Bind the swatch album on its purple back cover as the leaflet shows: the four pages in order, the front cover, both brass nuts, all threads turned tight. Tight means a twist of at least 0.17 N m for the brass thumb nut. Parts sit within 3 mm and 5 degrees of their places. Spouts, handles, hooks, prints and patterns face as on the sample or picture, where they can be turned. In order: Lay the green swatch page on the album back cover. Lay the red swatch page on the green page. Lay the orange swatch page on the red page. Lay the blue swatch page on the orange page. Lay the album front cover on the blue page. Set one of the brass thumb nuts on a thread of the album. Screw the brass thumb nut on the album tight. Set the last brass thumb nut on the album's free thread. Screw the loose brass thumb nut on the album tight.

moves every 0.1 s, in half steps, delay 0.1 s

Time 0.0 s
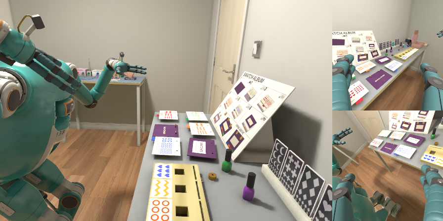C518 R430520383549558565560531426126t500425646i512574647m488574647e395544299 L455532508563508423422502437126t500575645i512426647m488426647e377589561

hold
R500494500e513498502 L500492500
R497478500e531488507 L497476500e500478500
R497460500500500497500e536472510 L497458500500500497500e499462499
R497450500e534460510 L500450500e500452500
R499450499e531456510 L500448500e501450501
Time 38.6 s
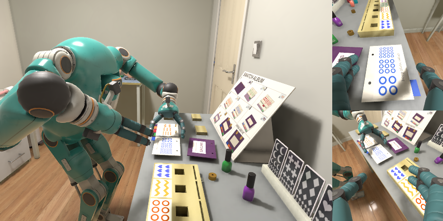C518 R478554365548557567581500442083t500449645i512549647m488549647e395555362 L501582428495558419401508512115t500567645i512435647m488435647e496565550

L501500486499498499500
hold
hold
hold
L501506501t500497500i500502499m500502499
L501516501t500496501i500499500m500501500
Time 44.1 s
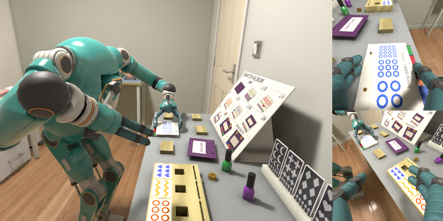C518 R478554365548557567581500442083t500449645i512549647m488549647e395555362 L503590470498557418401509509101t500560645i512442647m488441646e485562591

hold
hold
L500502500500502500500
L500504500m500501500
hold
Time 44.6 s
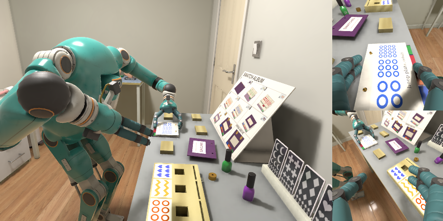C518 R478554365548557567581500442083t500449645i512549647m488549647e395555362 L503590470497557418401509509101t500560645i512442647m488441646e485562591

Lt500501500i500499500m500499500
Lt500503500i500497500m500498500
Lt500504500i500496500m500496500
Lt500504500i500495500m500495500
hold
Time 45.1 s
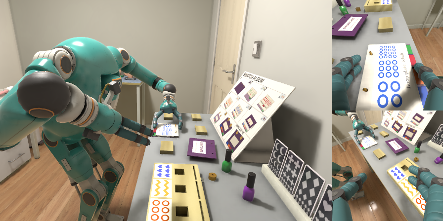C518 R478554365548557567581500442083t500449645i512549647m488549647e395555362 L503591470497557418401509509108t500564645i512439647m488438646e485562591

Lm500498500
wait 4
L501490501t500502500i500497500m500498500
L501478499
L505462493i500498500
L513456482500502500500
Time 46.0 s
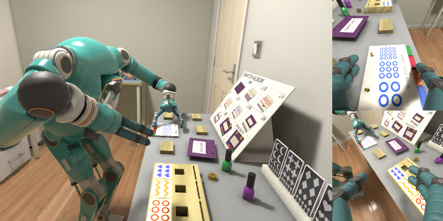C518 R478553365548557567581500442083t500449645i512549647m488549647e395555362 L503588470497557418401509509115t500567645i512434647m488434646e486561591

L530466456500504500500
L547484433500506500500
L554496420501508501500
L559502416500508500500
L560502415500506500500
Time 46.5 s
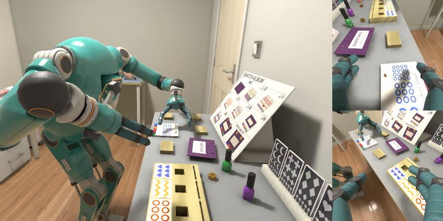C518 R478554365548557567581500442083t500449645i512549647m488549647e395555362 L513581457493557418401508514116t500567645i512434647m488434646e495559576

L560502415500506500500
L559502413501508499500
L559504416501506499500
L554502426499504499500
L546502438499504499500
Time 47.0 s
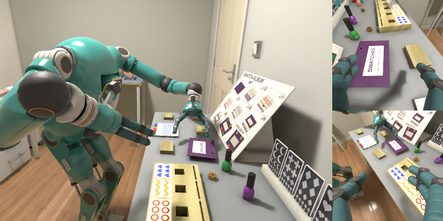C518 R478554365548557567581500442083t500449645i512549647m488549647e395555362 L528582433487558419403508522116t500567645i512434647m488434646e502556547

L533502459
L521502475501500499500
L510502491
L503500497500500500500
hold
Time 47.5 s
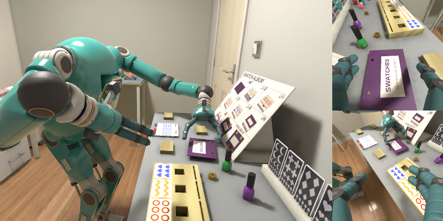C518 R478554365548557567581500442083t500449645i512549647m488549647e395555362 L536582423485558420403509524116t500567645i512434647m488434646e502551531

hold
L500508500t500497500i500503500m500503500
L501516499t500495501i500503501m500504501
L501526499500498500500t500498500i500503500m500503500
L503534500t500498501m500502501
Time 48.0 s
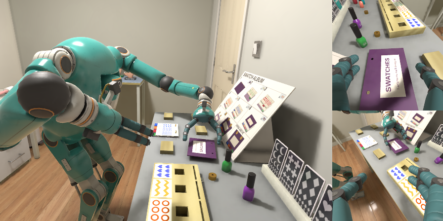C518 R478554365548557567581500442083t500449645i512549647m488549647e395555362 L536584422485558420403508524111t500565646i512436647m488436646e502552531

L500532500t500498500i500501500m500502500
L499518499t500501500
L500510500m500499500
Lt500501500
hold
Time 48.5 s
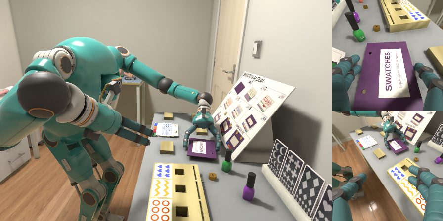C518 R478554365548557567581500442083t500449645i512549647m488549647e395555362 L536590422486558419403508523109t500564646i512437647m488438647e500554530

Lt500496500i500503500m500504500
Lt500495500i500504500
Lm500504500
Li500504500m500503500
Lt500502500i500499500m500501500
Lt500499500i500501500m500502500
hold
Lt500497500i500503500m500503500
Lt500497500m500504500
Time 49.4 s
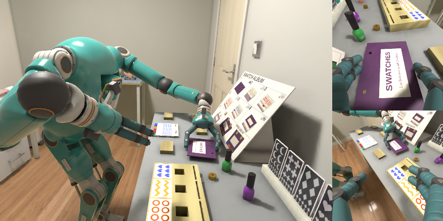C518 R478554365548557567581500442083t500449645i512549647m488549647e395555362 L536590422486558419403508523100t500560646i512443647m488442647e500554530

hold
Lt500497500i500502500
L500498500
L500490500m500505501
L500478500t500497501i500501500
L494468508
L485462519500498500500
L466472542500496500500t500497500
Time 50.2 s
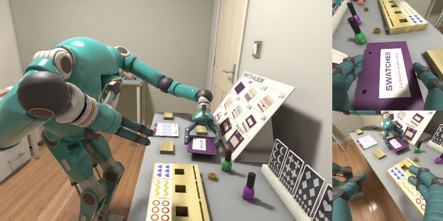C518 R478554365548557567581500442083t500449645i512549647m488549647e395555362 L536586423486558419403508523098t500559646i512445647m488442647e501553532

L445488564500494500500m500504500e497528598
L436498575500494500500
L433498575499494501500
L430498575499494501500t500498500
L430500575500494500500i500499500m500503501
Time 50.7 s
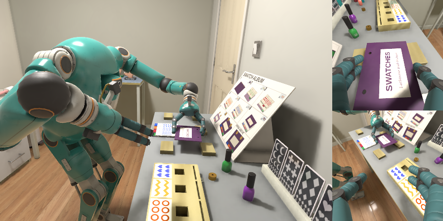C518 R478553365548557567581500442083t500449645i512549647m488549647e395555362 L522582440491557419402509517098t500559646i512445647m488442646e500558557

L433500575500494500500
L435498574499494501500
L433498575499494501500t500499500
L436500572500496500500
L450512557500496500500t500498500m500504500
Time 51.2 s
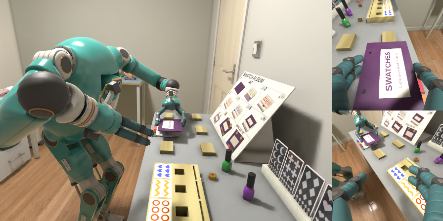C518 R478554365548557567581500442083t500449645i512549647m488549647e395555362 L504582461497557418401509510099t500559645i512445647m488442647e492560582

L466522537t500497501i500501500
L484524518m500504500
L494522505501500501500
L500514500
Lt500498500i500499500m500503501
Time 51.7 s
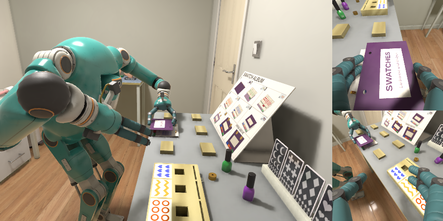C518 R478554365548557567581500442083t500449645i512549647m488549647e395555362 L496587470498557418401509508099t500559646i512445647m488442646e485562592

hold
hold
L507500499
L516502499500502500500t500497500i500501500m500505500
L524504500
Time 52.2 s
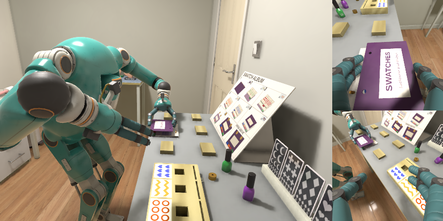C518 R478554365548557567581500442083t500449645i512549647m488549647e395555362 L497588470498557418401508508099t500559645i512445647m488442647e485562591

L530504500500502500500t500496500
L527504500t500497501m500504501
L518502499500502500500m500503501
L508502500t500498501
L503502500i500499500
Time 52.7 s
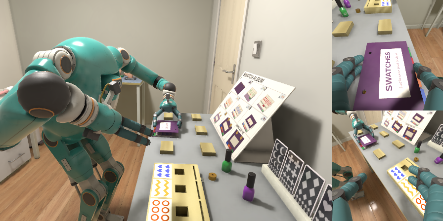C518 R478554365548557567581500442083t500449645i512549647m488549647e395555362 L503589470496557418401508510098t500559645i512445647m488442646e487560590

L500506500t500499500
L500506500t500498500
L500508500t500497500i500501500m500504500
L500508500t500496500m500505500
hold
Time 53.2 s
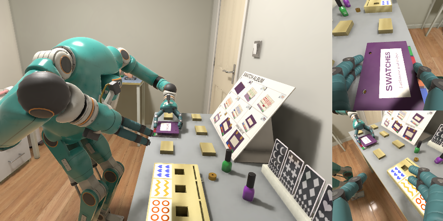C518 R478554365548557567581500442083t500449645i512549647m488549647e395555362 L504590470496557418401508510099t500559645i512445647m488442647e487560590

Lm500504501
Lt500498501
Li500499500m500503501
Lt500499500m500503500
Lt500499500i500499500m500501500
Lt500500499m500499500
Lt500502500i500498500m500497500
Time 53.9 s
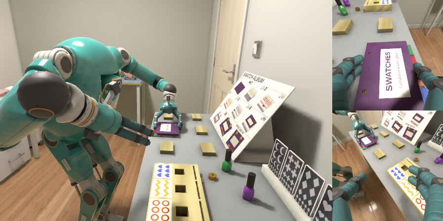C518 R478554365548557567581500442083t500449645i512549647m488549647e395555362 L503591470496557418401508510099t500560645i512445647m488441646e487561590

Lt500503500i500496500m500496500
Lt500505500i500495500m500495500
Lt500504500i500493500m500497500
hold
hold
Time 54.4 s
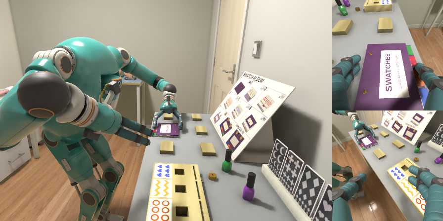C518 R478554365548557567581500442083t500449645i512549647m488549647e395555362 L503591470496557418401508510110t500565645i512438647m488436646e487561590

hold
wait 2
R504500504500506511500t500509500i500492500m500492500e492482491 L500494500
R510502507499514523500t500512500i500489500m500489500e485464484 L500486500
R516506515493520534500t500511500i500489500m500489500e494454481 L500472500
R523510522487524542500i500488500m500488500 L500462503t500493500i500503499m500505500
